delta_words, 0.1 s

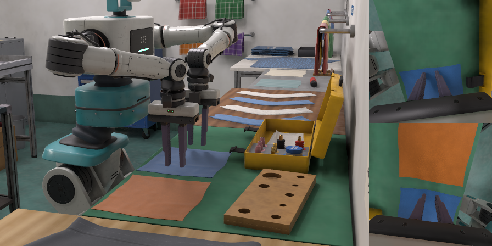R -28 431 1341, 2 100 7, -96 0 30, 30. L 37 431 1550, -2 100 -6, 95 0 -30, 30. Base. Camera 1265, 0 23 97, 100 1 0

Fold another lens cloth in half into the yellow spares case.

R down 4 tipaway 0 L down 4 tipaway 0 B500500500
